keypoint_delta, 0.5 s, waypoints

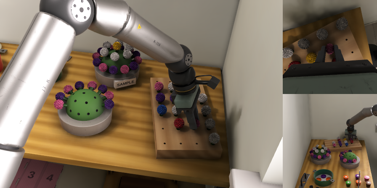R 192 666 709, 32 94 -12, -34 0 -94, 24. Camera 736, 3 62 78, 100 -4 0

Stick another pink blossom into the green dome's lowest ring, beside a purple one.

R500450501498500495501500505
